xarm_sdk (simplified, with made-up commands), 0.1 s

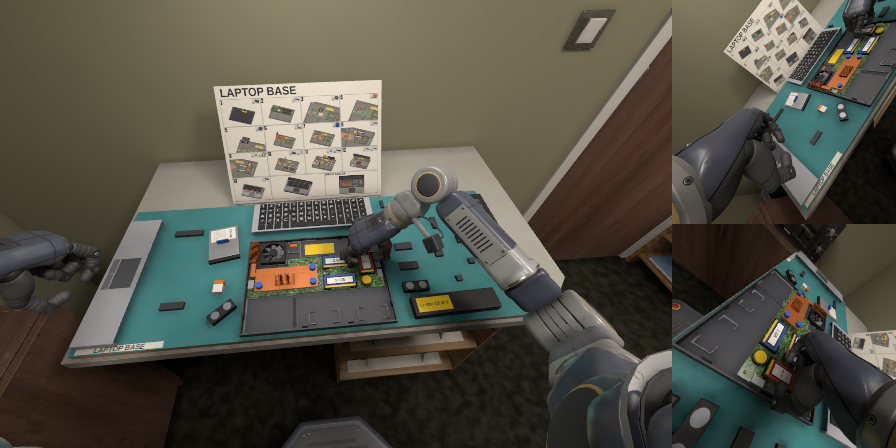R 463 -106 880, 0 0 -100, -3 100 0, 19, tips 17 23 106, 17 71 108, 6 44 74, -10 41 64, -22 40 58. L 348 356 1042, 0 0 -100, -90 43 0, 7, tips 18 -31 106, 18 -63 108, 6 -44 74, -10 -40 66, -21 -39 60. Base. Camera 110 -6 1430, 65 -6 -76, -9 -100 0
right.set_servo_cartesian([462.6, -105.5, 879.8, -179.8, 0.1, -178.2])
right.set_gripper_position(171)
right.move_thumb(16.6, 22.9, 106.0)
right.move_index(16.7, 70.6, 108.2)
right.move_middle(6.5, 43.8, 73.8)
right.move_ring(-10.0, 40.5, 64.3)
right.move_little(-21.8, 39.6, 58.4)
left.set_servo_cartesian([348.4, 356.3, 1042.0, 179.9, 0.2, -115.3])
left.set_gripper_position(65)
left.move_thumb(17.7, -31.0, 106.2)
left.move_index(18.1, -63.0, 108.0)
left.move_middle(6.4, -43.7, 74.3)
left.move_ring(-9.8, -39.9, 65.8)
left.move_little(-21.4, -38.6, 60.0)
base.move(0.0, 0.0, 0.0)

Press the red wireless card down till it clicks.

right.set_servo_cartesian([462.2, -105.9, 880.4, -179.8, 0.1, -178.2])
right.set_gripper_position(168)
right.move_index(16.3, 70.6, 108.1)
right.move_middle(6.5, 43.8, 73.4)
right.move_ring(-10.0, 40.6, 65.1)
right.move_little(-21.3, 38.6, 59.7)
left.set_gripper_position(68)
left.move_thumb(17.7, -30.4, 106.3)
left.move_index(18.3, -62.5, 107.8)
left.move_middle(6.4, -43.8, 74.5)
left.move_ring(-9.9, -39.9, 65.8)
left.move_little(-21.2, -38.6, 60.1)
